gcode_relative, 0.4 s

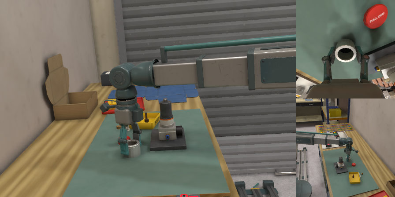R 694 -195 38, 0 0 -100, -48 -88 0, 56. Camera 557 742 447, 7 -96 -26, -100 -5 -8

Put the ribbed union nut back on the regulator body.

G91 G1 X-1.7 Y-2.0 Z50.1 A0.0 B0.0 C-0.7 S45.1
